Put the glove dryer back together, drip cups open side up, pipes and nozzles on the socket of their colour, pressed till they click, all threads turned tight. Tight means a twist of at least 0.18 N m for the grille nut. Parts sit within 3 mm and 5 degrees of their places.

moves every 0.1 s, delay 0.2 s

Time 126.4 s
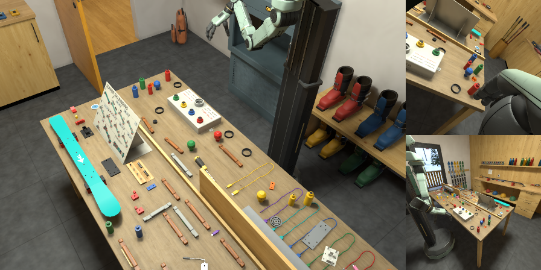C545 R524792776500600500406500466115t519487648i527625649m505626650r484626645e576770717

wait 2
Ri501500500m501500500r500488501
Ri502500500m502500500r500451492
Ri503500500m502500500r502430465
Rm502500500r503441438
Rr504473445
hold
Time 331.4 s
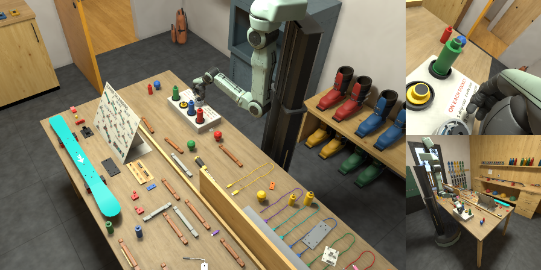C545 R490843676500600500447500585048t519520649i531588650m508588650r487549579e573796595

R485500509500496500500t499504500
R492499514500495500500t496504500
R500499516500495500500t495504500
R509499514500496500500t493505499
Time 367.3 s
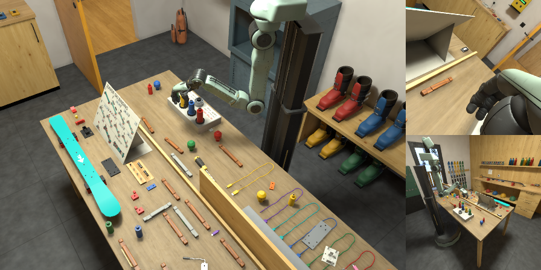C545 R466811615499600502418499557045t519524649i530588650m508588650r487548580e570796603

R513494447499470500500
R515494448499470500500
R517495448498470499500
R518496448498469499500
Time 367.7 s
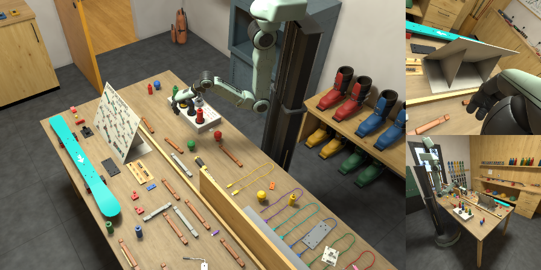C545 R472807592499600502401499514045t519524648i530588650m508588650r487548580e575796605

R520497450499469500500
R523499451499469499500
R526500452498469499500
R529502454498469499500
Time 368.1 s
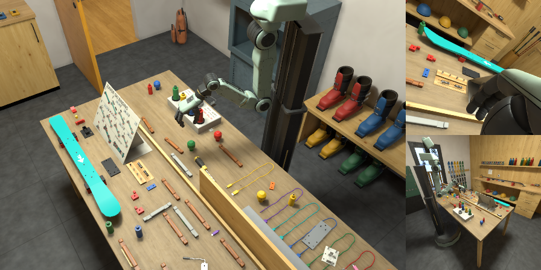C545 R480806569499600502405500468045t519524648i530588650m508588650r487548580e575796607

R533504456499468499500
R536506459499468499500
R537508461499469499500
R540510464499470499500
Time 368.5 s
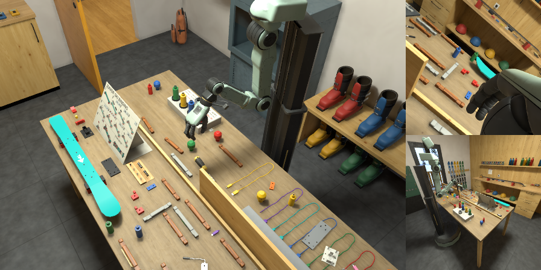C545 R493806549499600501431500428045t519524648i530588650m508588650r487548580e574796609

R542512467498471499500
R544514470499471498500
R545514473499471498500
R546514474499471499500
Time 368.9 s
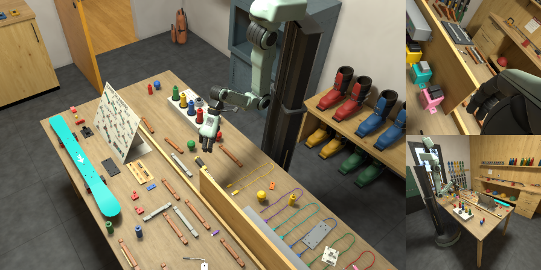C545 R511811534499600501470500405045t519524648i530588650m508588650r487548580e574796611

R547515475499472499500
R548515475499472498500
R548515476499471498500
R548514477499471499500
